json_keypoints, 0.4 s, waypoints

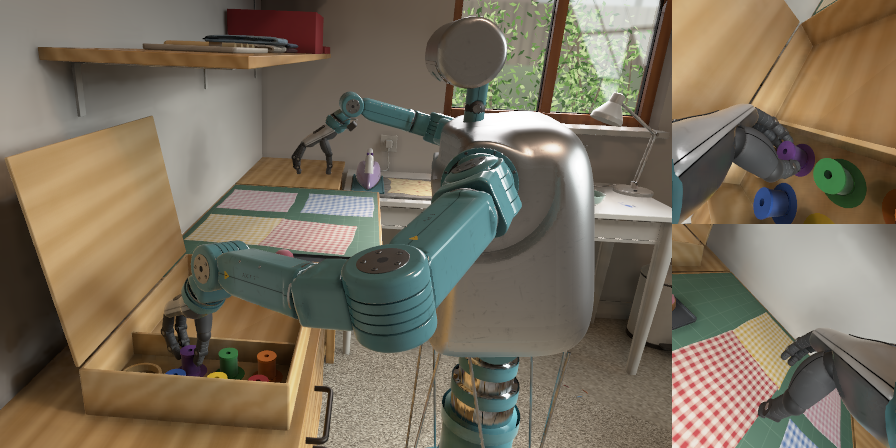R 513 -437 193, 0 0 -100, 97 22 0, 73, tips 15 3 125, 21 91 125, 4 91 125. L 529 339 44, 0 0 -100, -91 41 0, 23, tips 14 -28 125, 24 -67 125, 6 -66 125. Base. Camera 162 1010 532, 18 -93 -32, -98 -20 4
{"right": {"points": [513.5, -436.6, 312.8, 468.2, -447.1, 192.9, 558.7, -426.3, 192.8], "thumb": [14.7, 2.9, 124.5], "index": [21.0, 90.6, 125.5], "middle": [4.1, 90.9, 125.4]}, "left": {"points": [529.5, 339.2, 163.8, 509.3, 348.0, 43.9, 548.9, 330.4, 43.8], "thumb": [14.4, -28.1, 124.6], "index": [23.7, -66.9, 125.1], "middle": [5.7, -65.8, 125.2]}, "base": [0.0, 0.0, 0.000]}

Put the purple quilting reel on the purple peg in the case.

{"right": {"points": [514.3, -436.5, 312.9, 468.8, -446.5, 193.0, 558.8, -426.3, 192.7], "thumb": [14.8, 3.5, 124.8], "index": [21.0, 90.8, 125.5], "middle": [4.1, 90.8, 125.4]}, "left": {"points": [529.6, 339.1, 163.8, 507.9, 348.6, 43.9, 550.5, 329.6, 43.8], "thumb": [14.2, -26.8, 124.5], "index": [24.0, -68.4, 125.1], "middle": [5.8, -67.0, 125.1]}, "base": [0.0, -0.5, 0.000]}
